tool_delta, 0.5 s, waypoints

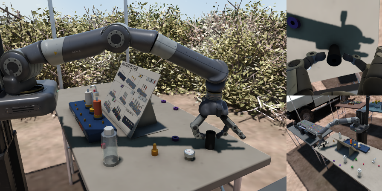R 275 469 855, -1 100 0, 100 0 10, 49, tips 0 -37 158, 30 125 157, 0 35 161, -30 125 157. Base. Camera 518, -1 31 95, 100 2 0

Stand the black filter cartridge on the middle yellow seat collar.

R500500500500500500470t500512497i500498502m500483495r500498502 B500500500
